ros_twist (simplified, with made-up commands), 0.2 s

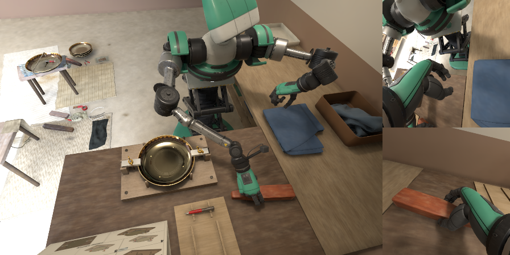R 722 23 -4, 16 44 -88, 98 -15 10, 45, tips 15 16 125, 24 77 125, 6 75 125, -10 43 56, -22 42 51. L 422 200 185, 13 7 -99, 78 60 14, 24, tips 15 -27 125, 24 -66 125, 6 -67 125, -10 -40 66, -21 -39 60. Base. Camera 929 -318 796, -59 14 -80, 20 98 2

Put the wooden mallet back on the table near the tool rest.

right_twist: {linear: {x: 0.000, y: 0.000, z: 0.000}, angular: {x: 0.00, y: 0.00, z: 0.00}}
right_gripper: {position: 0.045}
right_thumb: {thumb_x: -0.005, thumb_y: -0.099, thumb_z: 0.015}
right_index: {index_x: -0.003, index_y: 0.052, index_z: 0.006}
right_middle: {middle_x: 0.000, middle_y: 0.046, middle_z: 0.010}
right_ring: {ring_x: 0.000, ring_y: 0.000, ring_z: 0.000}
right_little: {little_x: 0.000, little_y: 0.000, little_z: 0.000}
left_twist: {linear: {x: 0.000, y: 0.000, z: 0.000}, angular: {x: 0.00, y: 0.00, z: 0.00}}
left_gripper: {position: 0.024}
left_thumb: {thumb_x: 0.000, thumb_y: 0.000, thumb_z: 0.000}
left_index: {index_x: 0.000, index_y: 0.000, index_z: 0.000}
left_middle: {middle_x: 0.000, middle_y: 0.000, middle_z: 0.000}
left_ring: {ring_x: 0.000, ring_y: 0.000, ring_z: 0.000}
left_little: {little_x: 0.000, little_y: 0.000, little_z: 0.000}
cmd_vel: {linear: {x: 0.000, y: 0.000}, angular: {z: 0.00}}
